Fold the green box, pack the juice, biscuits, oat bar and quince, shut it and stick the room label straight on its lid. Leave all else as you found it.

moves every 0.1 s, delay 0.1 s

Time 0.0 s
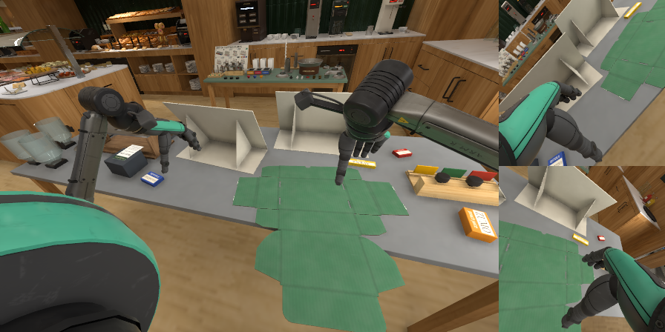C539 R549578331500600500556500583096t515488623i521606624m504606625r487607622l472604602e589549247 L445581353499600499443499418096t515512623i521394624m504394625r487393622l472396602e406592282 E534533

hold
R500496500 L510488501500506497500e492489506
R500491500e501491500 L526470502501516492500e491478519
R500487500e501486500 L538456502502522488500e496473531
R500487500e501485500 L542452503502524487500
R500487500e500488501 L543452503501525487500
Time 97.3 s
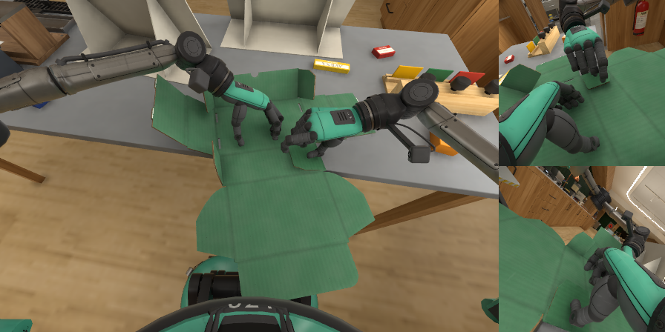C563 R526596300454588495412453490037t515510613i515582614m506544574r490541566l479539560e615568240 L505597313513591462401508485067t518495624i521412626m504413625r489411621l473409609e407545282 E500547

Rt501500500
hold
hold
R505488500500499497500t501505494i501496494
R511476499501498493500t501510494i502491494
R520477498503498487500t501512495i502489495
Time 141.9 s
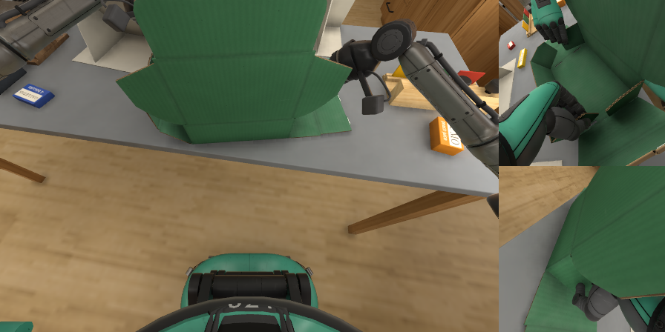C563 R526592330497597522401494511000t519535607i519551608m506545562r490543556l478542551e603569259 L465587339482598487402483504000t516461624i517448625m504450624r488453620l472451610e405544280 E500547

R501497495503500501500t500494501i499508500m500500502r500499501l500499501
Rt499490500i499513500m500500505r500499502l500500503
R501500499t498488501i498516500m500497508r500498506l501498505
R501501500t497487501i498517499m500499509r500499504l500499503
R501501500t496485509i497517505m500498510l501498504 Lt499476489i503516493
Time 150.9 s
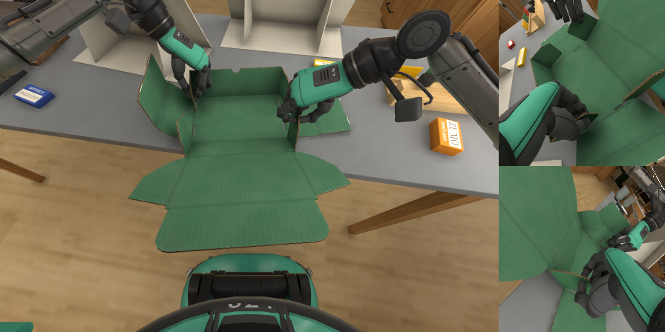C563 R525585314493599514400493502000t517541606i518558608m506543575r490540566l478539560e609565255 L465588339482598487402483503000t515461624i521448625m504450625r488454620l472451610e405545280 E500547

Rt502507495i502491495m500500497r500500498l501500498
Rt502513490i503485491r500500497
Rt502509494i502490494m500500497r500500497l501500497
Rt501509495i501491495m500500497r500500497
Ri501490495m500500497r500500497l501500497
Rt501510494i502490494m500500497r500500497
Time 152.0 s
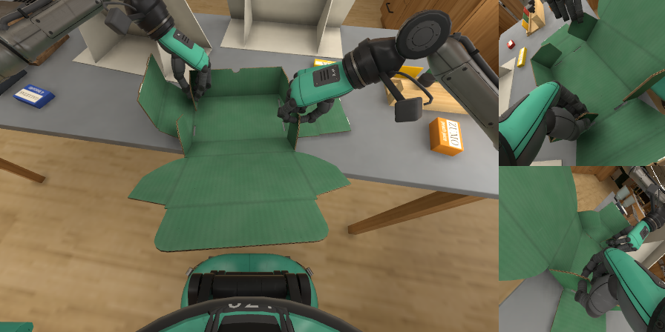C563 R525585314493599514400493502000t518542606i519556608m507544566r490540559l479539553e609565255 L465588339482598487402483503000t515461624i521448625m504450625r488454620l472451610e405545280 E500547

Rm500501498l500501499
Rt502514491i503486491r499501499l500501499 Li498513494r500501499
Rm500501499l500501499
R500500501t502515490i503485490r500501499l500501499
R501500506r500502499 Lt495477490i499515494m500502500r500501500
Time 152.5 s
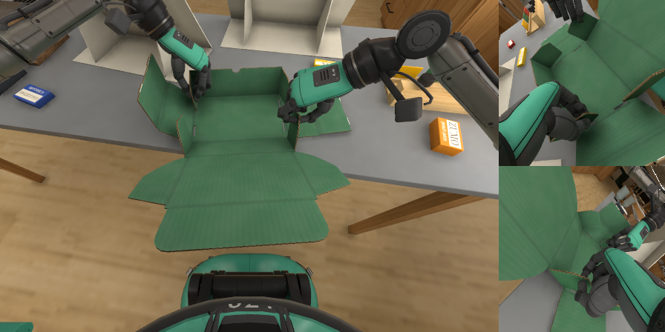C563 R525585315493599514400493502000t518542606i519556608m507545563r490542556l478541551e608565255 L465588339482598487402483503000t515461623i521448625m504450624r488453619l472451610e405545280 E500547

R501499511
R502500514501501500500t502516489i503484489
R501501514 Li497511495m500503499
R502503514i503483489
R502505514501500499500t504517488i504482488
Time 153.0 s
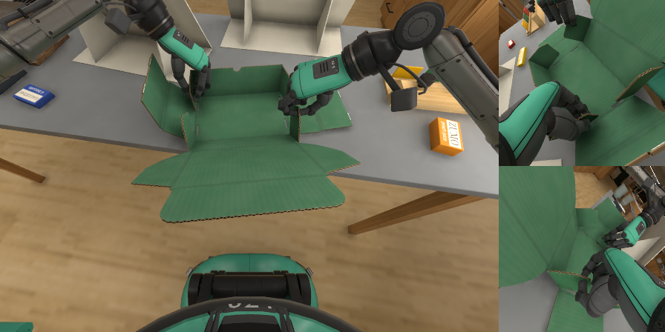C563 R526585321493599515400493503000t517542606i519556608m507545563r490543556l478542551e606566258 L465588339482598487402482503000t514462624i521448625m504449625r487452620l472451610e405545280 E500547

R502507514t504519486i504481486 L500502499502500500500t497477489i499514493
R501509513501500500500t504520485i504480485 L500503497505500500500
R501511512501500500500 L500504496506500501500
R501512509 L500504496506500501500
R501513507501500499500 L501504497506500500500
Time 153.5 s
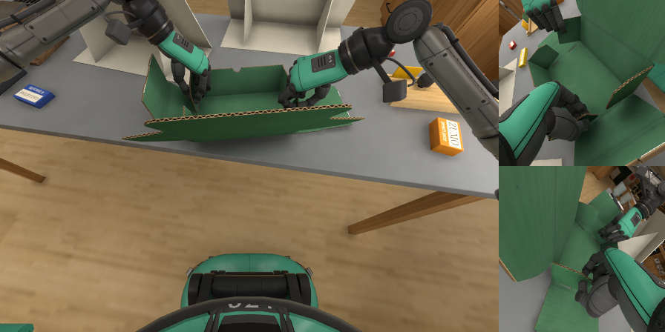C563 R526587327493598516400492503000t517542605i519556607m507545563r490543556l478542551e604566260 L465589338482598493402482502000t514462624i521448625m504449625r487452620l472451610e402545278 E500547

R501513506 L500504497506500500500
R500513504 L500503497505500500500t498477490i499513494m500504498
R500512502 L500503498504500500500
hold
R500506499 Lt499477490i497510496
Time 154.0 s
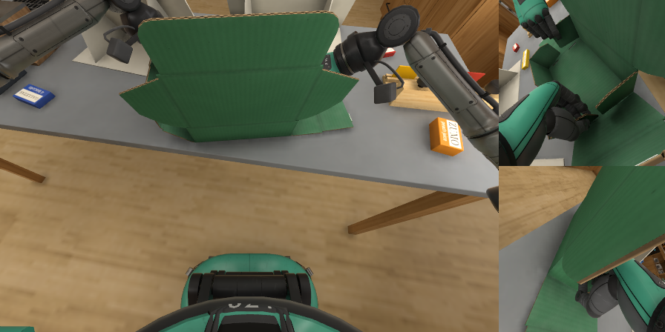C563 R527590330493598517400493503000t517542605i519556607m507545563r490543556l478542551e602567261 L465590337482598503402482500000t514462624i523449625m504449625r487451621l472451610e398546275 E500547

hold
hold
Li498513494r501503498
hold
R500506499499500500500
R501507501497502500500 L499501501500500501500t500477490i500515493
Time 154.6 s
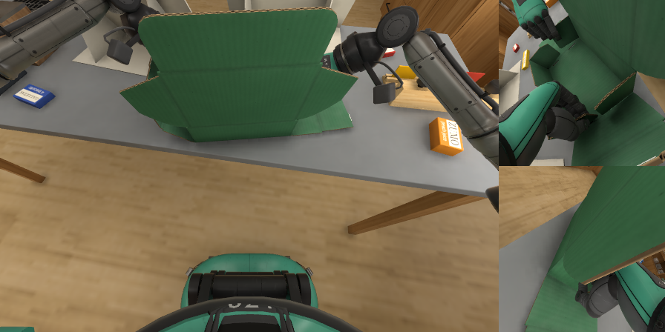C563 R527590330494598517400493503000t517542605i519556607m507545563r490543556l478542551e602567261 L465590337482598503402482500000t513462624i519448625m504449625r488451620l472451610e398546275 E500547

R503508503495503500500
R503509503494503500500
R503508503495503501500 Lt501477490i502517492
R503508503495503501500
R502508503496503500500 Li501515493r500502499
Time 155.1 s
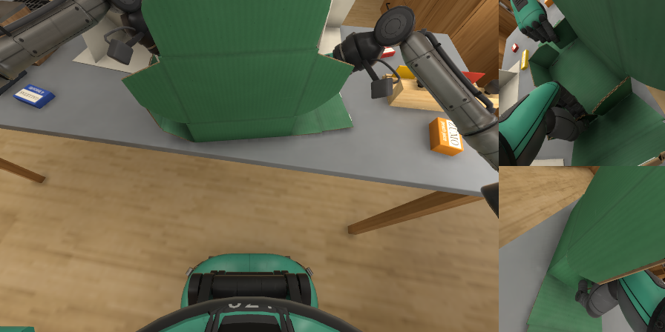C563 R528592332493599510401492509000t517542605i519556608m507545563r490543556l478542551e601568262 L465590337481598503402481500000t513462624i520449625m504449625r488451620l472451610e398546275 E500547

R502507502496502500500 Li499512495
Li497508497
R501504500499501500500t505520486i504480485 Lt500475489i495505498
R501504500 Lt501476490i498510496
Li498513494m501505497
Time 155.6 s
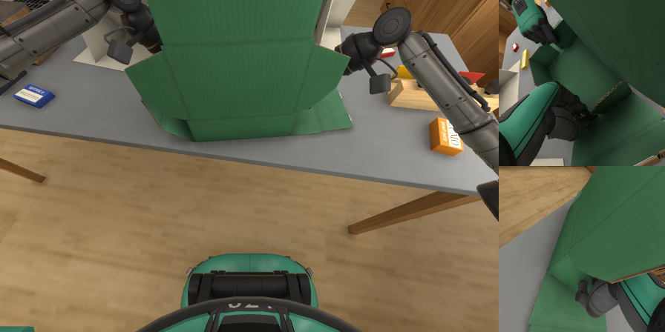C563 R528593333493600506401492513000t517542606i519556608m507545563r490543556l478542551e600568263 L465590337481598503402481500000t513461624i521448625m504449626r487451620l472451610e398546275 E500547

hold
R501505500497500500500
R501506500493500501500
R501506500489500501500 Lt503477490i500514494
R501507500487500501500
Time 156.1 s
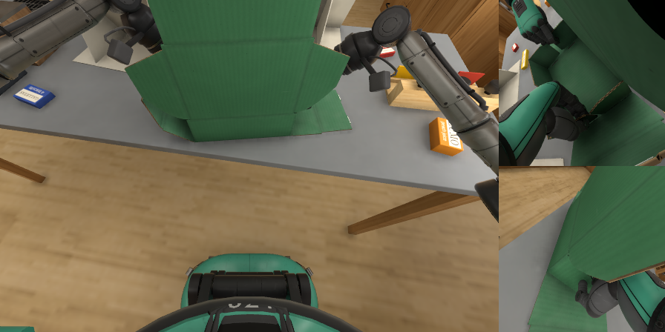C563 R528593332492600500401492513000t517542606i519556608m507545563r490543555l478542551e599568265 L465590337481598503402481500000t513462624i519449625m504449625r487451620l472451610e398546275 E500547

R500507500489499501500
R500508501
hold
hold
Lt502482493i500510495m500504498r501502499
Lt501494498i500503498m500501499r500501500
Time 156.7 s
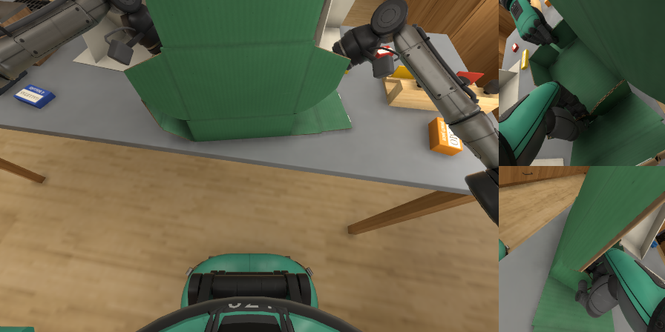C563 R528593332490599491401491513000t517542606i519556608m507545563r490543555l478542550e597568267 L465590337481598503402481500000t513462624i520449625m504449625r487451620l472451610e398546275 E500547

Lt500501500i500499500m500499500r500499500l500499500
R500508501 Lt500501500i499499500m500499500r500499500l500498500
R500507501 Lt500501500i500498500m500498500r500498500l500497500
Lt500502500i500498500m500497500r500497500l500497500
Lt500505500i500493500m500493500r499492500l499493500
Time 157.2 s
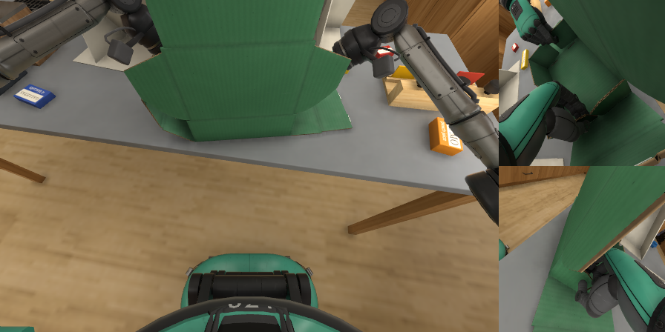C563 R528593332490599491401491513000t517542606i519556608m507545563r490543555l478542550e597567267 L465590337481598503402481500003t513465624i520446625m504446625r487448620l473448610e398546275 E500547

Lt501511500i500488500m500487500r500487501l500483500
Lt501515500i500484500m500484500r500483501l499482500
Lt501517500i501482500m500482500r501481501l500481500
Lt501514500i501485500m500485500r501487500l500487500
Lt501507500m500491500r501489500l501489499
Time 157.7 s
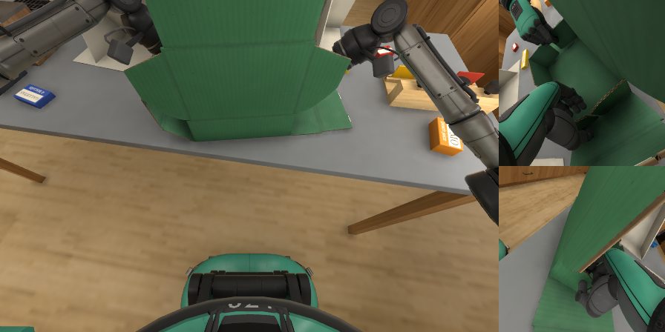C563 R528593332490599491401491513000t517542606i519556608m507545563r490543555l478542550e597567267 L465590337481598503402481500046t514484624i521424625m504423625r487425622l472423610e398546275 E500547

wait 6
L500500501
hold
hold
L500500500
L500499500
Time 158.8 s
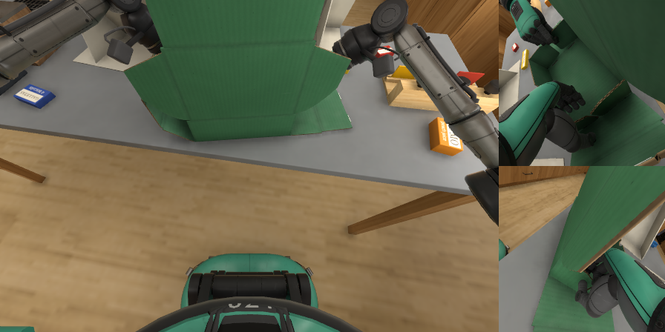C563 R528593332490599491401491513000t517542606i519556608m507545563r490543555l478542550e597567267 L465590337481598503402481500052t515487624i521420625m504420625r488419622l473417609e398546275 E500547

L500493500
L500486500499500499500
L500476501497499498500e500489502
L499468501495498496500e501487504
L498457502491496492500e502486505
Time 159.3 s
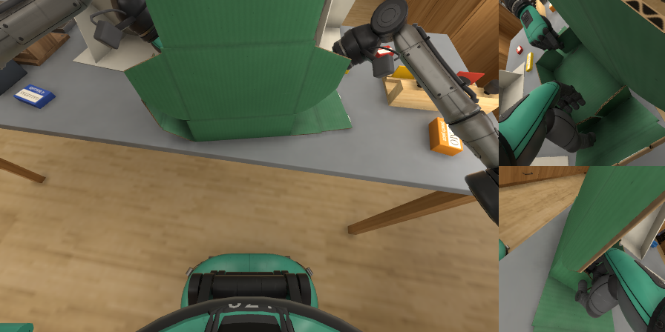C563 R528593332490599491401491513000t517542606i519556608m507545563r490543555l478542550e597568267 L465583337483599501401483500052t515487624i521420625m504420625r488419622l473417609e397544275 E500547

L495452502488495490500
Rt506520487i505480484 L490449502488495488500
L481454499489495487500
L460472495493497485500
R500507500 L440492492498498484500e469505470
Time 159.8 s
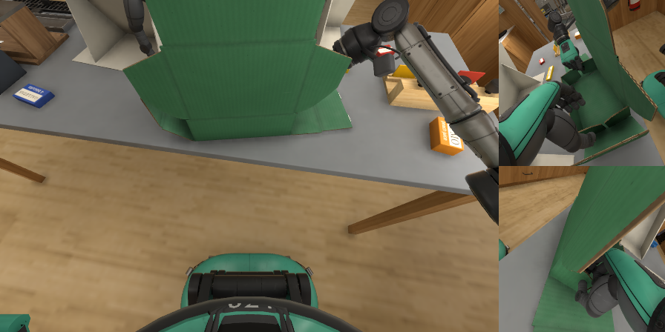C563 R528593332490599491401491513000t517542606i519556608m507545563r490543555l478542550e597567267 L457558335506598482400505493052t515487624i521420625m504420625r488419622l473417609e395538274 E500547

L429505490501499484500e466507463
L432507490502500486500
L457506494502500492500
L484503498
hold
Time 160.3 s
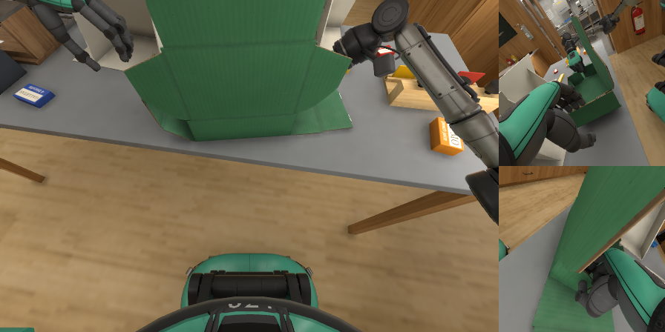C563 R528593332490599491401491513000t517542606i519556608m507545563r490543555l478542550e597567267 L433559331526595485403525493052t515487624i521420625m504420625r488419622l473417609e384540262 E500547

hold
L500501502499500500500
hold
L502511502500500496500
L505530503501500491500
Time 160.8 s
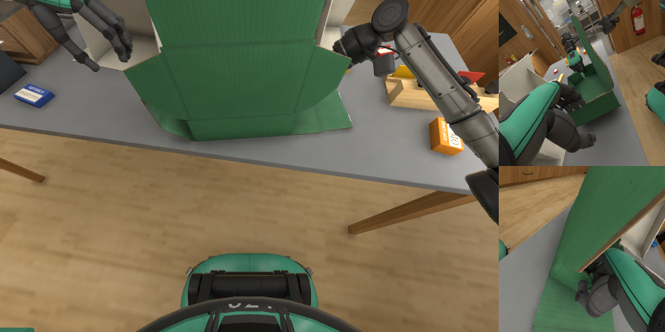C563 R528593332490599491401491513000t517542606i519556608m507545563r490543555l478542550e597567267 L432559331526595484403525493052t515487624i521420625m504420625r488419622l473417609e384541262 E500547

L506544503501500487500
L506547503501500486500
L511538502501500485500
L520524503501500483500e505518499
L527513503502500481500e507517501
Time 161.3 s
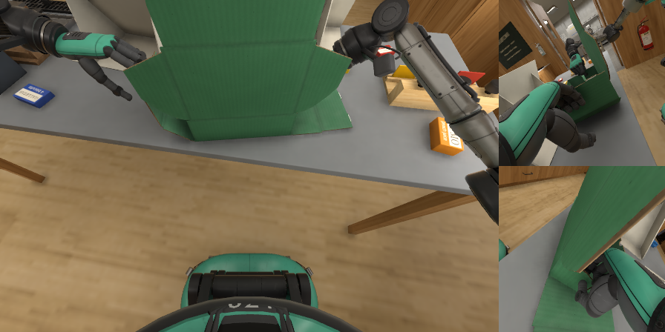C563 R528593332490599491401491513000t517542606i519556608m507545563r490543555l478542550e597567267 L439578332551585486414551494052t515487624i521420625m504420625r488419622l473417609e385552259 E500547

L531509504502500480500
L532507503501500482500e513525502
L532506501500501486500e516528502
L533504498499501495500e512520502
L534502496497502508500
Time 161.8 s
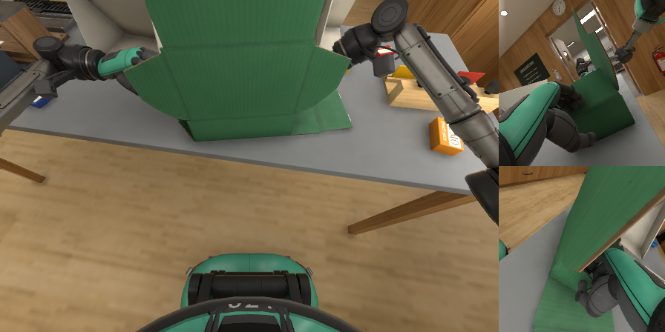C563 R528593332490599491401491513000t517542606i519556608m507545563r490543555l478542550e597567267 L456581332571569486430571495052t515487624i521420625m504420625r488419622l473417609e391563260 E500547

L527501495496502513500
L515502497497502509500
Lm500499501
L500503501500500501500m500499501
hold
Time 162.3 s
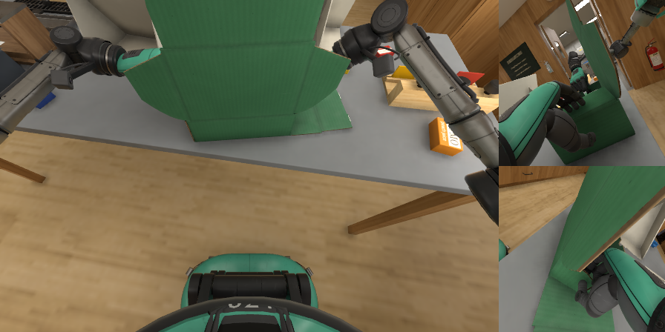C563 R528593332490599491401491513000t517542606i519556608m507545563r490543555l478542550e597567267 L463581331562576483422562495052t515487624i521420625m504419625r488419622l473417609e392562262 E500547

Lm500500501
L505502500498500506500
L515502498496501515500
L521502496495502523500m499501501
L521504496495502526500
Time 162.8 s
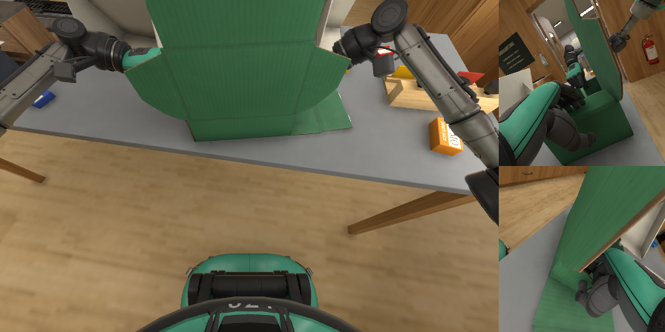C563 R528593332490599491401491513000t517542606i519556608m507545563r490543555l478542550e597567267 L467582329548585479412547494053t515487624i521420625m504418626r488419622l473417609e393559265 E500547

L516508497496501527500
L511515499497500527500m500502500
L506515501498500521500
L503509501499500511500
Lm500501499
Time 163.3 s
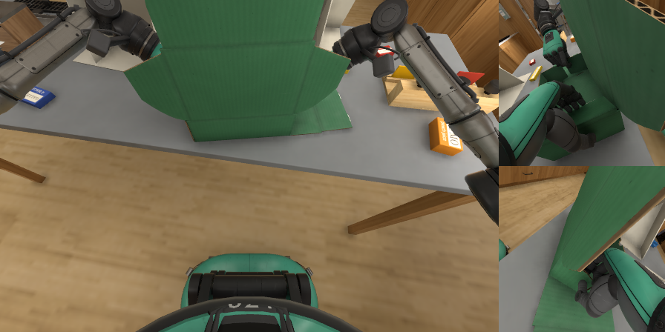C563 R528593332490599491401491513000t517542606i519556608m507545563r490543555l478542550e597567267 L470587328512596475401511493053t515488624i521420625m504420626r488419622l473417609e397553272 E500547

hold
Lt500498500
hold
L501503501500500501500t500499501i500505501m500501500r500505500l500506500
L501506501499500504500
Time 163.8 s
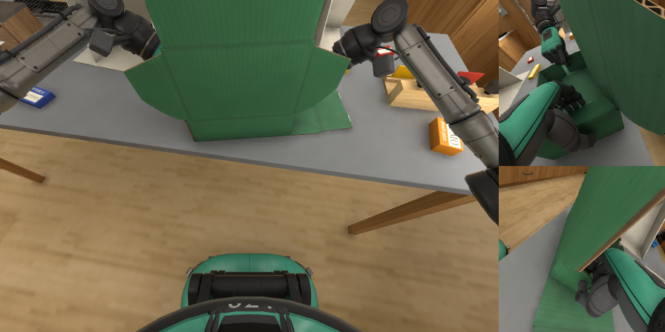C563 R528593332490599491401491513000t517542606i519556608m507545563r490543555l478542550e597567267 L471588328511596475401510493053t515488624i521421625m504419625r488420622l473419609e397553272 E500547

L501508501499500505500i500505500r500505500l500506500
L499508501t500500499i500506500r500498500l499506500e500497501
L497508501t500501499i500506500l499506500
L496508501i500505500l500505500
L496508500t500492500i500503499m500502500r500501500l500500501
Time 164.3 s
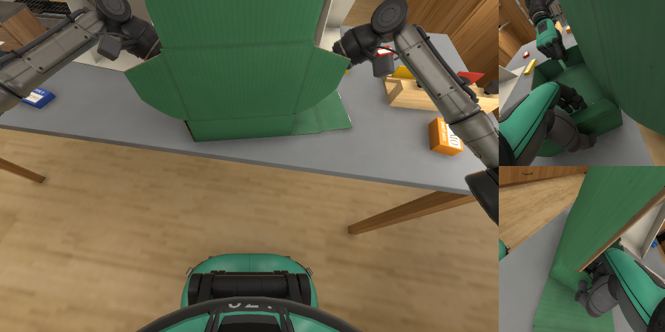C563 R528593332490599491401491513000t517542606i519556608m507545563r490543555l478542550e597567267 L470591328507596474400506493049t515489624i521429626m504420625r488420622l472429609e397553272 E500547

L496507500r500501500l500498500
L496506501t500491499i500503499m500503499l500499500
L496505501t500494499i500504499m500504499r500501500l500502500
L496504501i500504500l500503500
Rt506519488i505479483 L497504500t500497500i500504500m500503500l500503500
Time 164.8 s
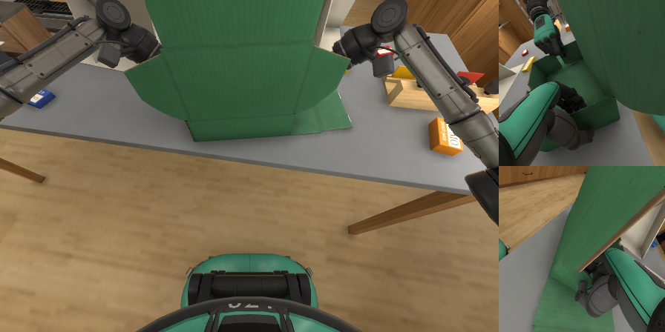C563 R528593332490599491401491513000t517542606i519556608m507545563r490543555l478542550e597567267 L468594328507596474400506493035t515478623i521432625m504425624r488422622l472429609e397554271 E500547

L497503501t500497500i500505500m500503500r500501500l500503500
L496503501t500496499i500505499m500503500
L495503500t500494499i499507499m500503500r500501500l500503500
Lt500494499i499508499m500503500r500501500
Lt500494499i499509498m500503500r500502500l500502500
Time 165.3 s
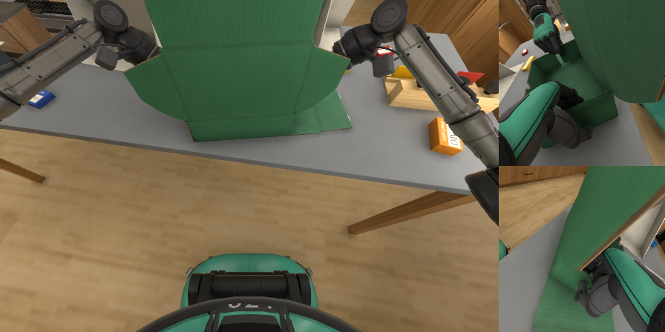C563 R528593332490599491401491514000t517542606i519556608m507545563r490543555l478542550e597567267 L467594328508596474400506493026t515472623i521433626m504429624r488423622l472433609e396554271 E500547

L500501501500500500500t501493499i500510498m500503500
Lt501492499i500511498m500503500r500502500
Lt501490498i500512497m500503499r500502500
Lt501488497i499512497m500504499r500502500l500501500
Lt501487496i499513496m500504499r500502500
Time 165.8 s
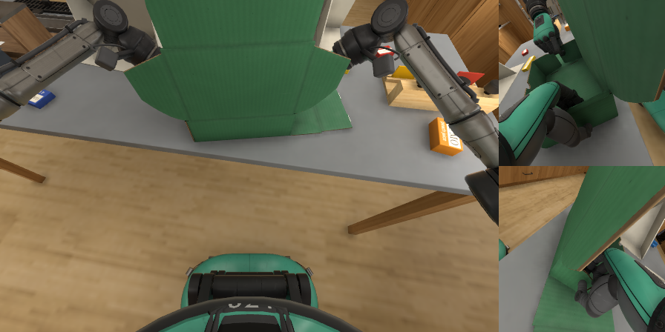C563 R528593332490599491401491513000t517542606i519556608m507545563r490543555l478542550e597567267 L467594328508596475400506493022t516471623i521435626m504432624r488426622l472434609e396554271 E500547

Lt501486496i499514496r500503499l500501500
Lt501485496m500504500l500501500
Lt501484495i500515496r500502500
Lt502482495m501504499l500502500
Lt502481494i499516495m501505498r500502500
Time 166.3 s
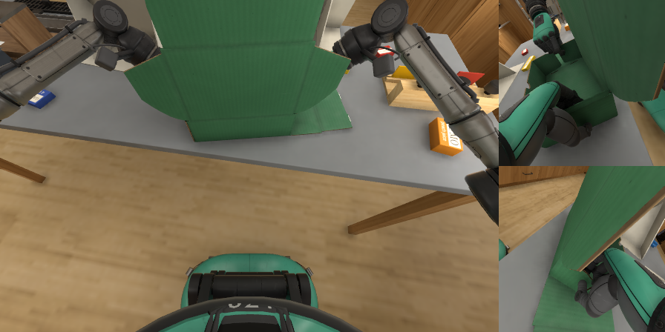C563 R528593332490599491401491513000t517542606i519556608m507545563r490543555l478542550e597567267 L467594328508596475400506493019t516470623i522436626m504434625r488429621l472435609e396554271 E500547

L498501500t502480493i499517494r500502500
L497501500500500501500t502479492i499517494m500505498r500503500l500502500
Lt502479493i499518494m500505499
L499500501t501480493i499519494m500506499r500503500l501503499
L499500501t501479492i499520493m500506498r500503499
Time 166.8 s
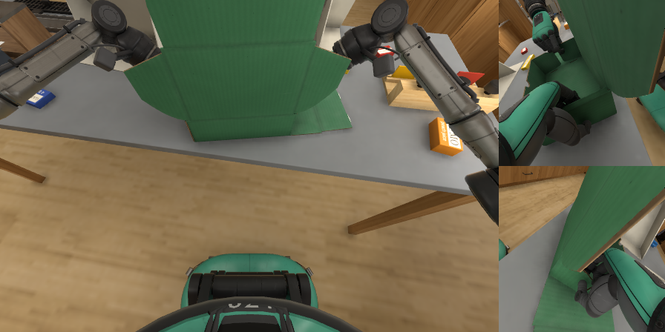C563 R528593332490599491401491513000t517542606i519556608m507545563r490543555l478542550e597567267 L466594328506597475400505493013t516465622i521438626m504436625r488433621l472437609e395554270 E500547

Lt502478491i499521492m500507497r500503499
Lt502477491i498522492m500507498r500503500l500501500
Lt502476490m500507498
hold
Lt502474488i498522490r500503499l500501500
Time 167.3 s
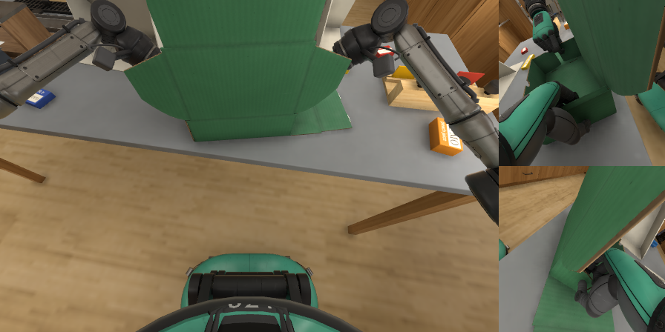C563 R528593332490599491401491513000t517542606i519556608m507545563r490543555l478542550e597567267 L465594328507597475400505493009t516464622i522440626m504439625r488436621l473438609e395554270 E500547

L500501501
Lt502473488i498523490m500507497r500503499l500502500
hold
Lt502473487i497524489m501507497
L501500500t502472486
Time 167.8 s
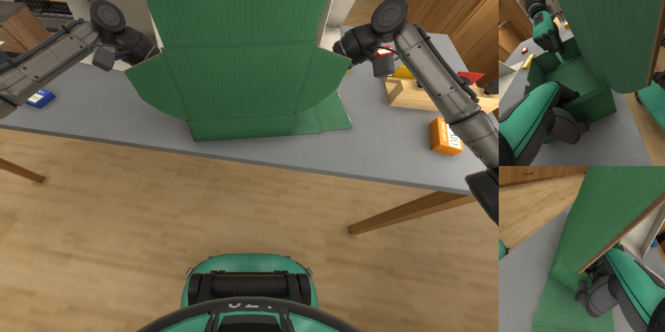C563 R528593332490599491401491513000t517542606i519556608m507545563r490543555l478542550e597567267 L465595328507597475400505492007t517463622i525442626m504440624r488439620l473440609e395554270 E500547

Lt502470485i494524488l500502500
R500506500498500499500t506517490i504481484 L501501500499501499500t501474488i495522490m500505498r500501500
R500505499501500499500t506513493i504484487 L500502501498501496500t500480492i496519492m500503498l501501500
R500504498503500500500t505510496i503486490 L500503501497500493500t499485495i497516494m500502499r500500501l501501500
R500502498505500500500t504509496i502489492 L499503501496500490500t499489496i498514494m500501499
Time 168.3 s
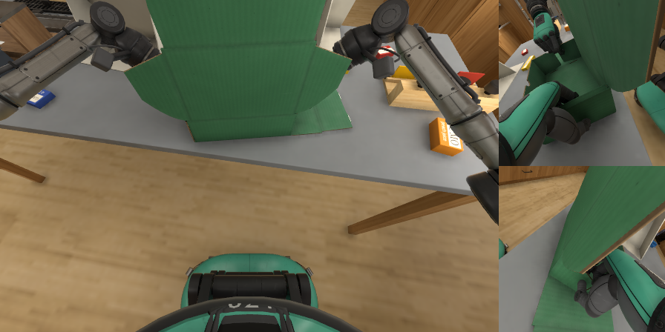C563 R528593332490599494401491513000t519541606i519555607m507545563r490543555l478542550e598568265 L465595328511596473401510493007t516463622i522441626m504440624r488439620l473440609e396555270 E500547

R500501497505500500500t502508496i502491494 L499504501496500490500t499491497i498513495
Rt501507497i501492495 L499506501497501493500t499493498i499512495m499500500
R500500499501500501500 L499508500t499494498
Rt500506497i501493496 L499509500i499511496m500499500
R499501500i501494496 L499510500498499500500t499494499i499509497m501500500
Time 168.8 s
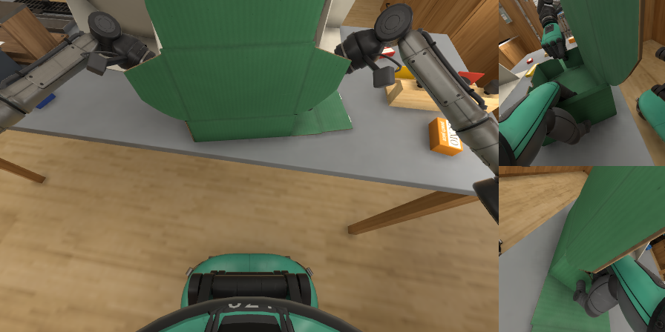C563 R528593332490599499401490513000t520541607i519555607m507545563r490543556l478542551e599568264 L465595328520593470402519494009t516465623i521442626m504440624r488439621l473441609e396557269 E500547

Lt498494499
Lt498494499
Ri501494497 Lt499493498i499508497l501500500
hold
Lt499493498
Ri501495497 L499512500l500499500
L499515500t499494498
